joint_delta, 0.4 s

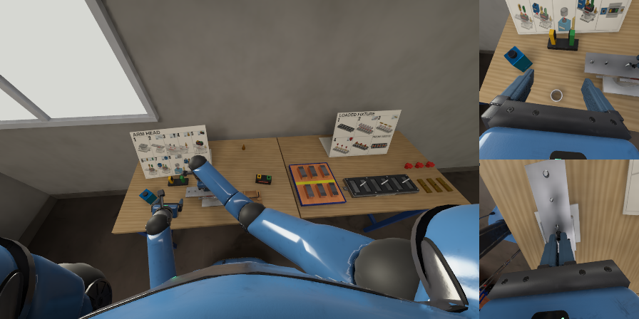R joints -40 35 58 0 -93 130, 507 142 116, 0 0 -100, 100 1 0, 8. L joints 15 -24 123 0 -54 161, 429 312 142, 68 19 -71, 2 -97 -24, 94. Torso joints 831. Base. Camera 104 -6 889, 60 -4 -80, -7 -100 0

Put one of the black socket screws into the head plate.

R499506468497523505492 L499500500499500501500 B500500500
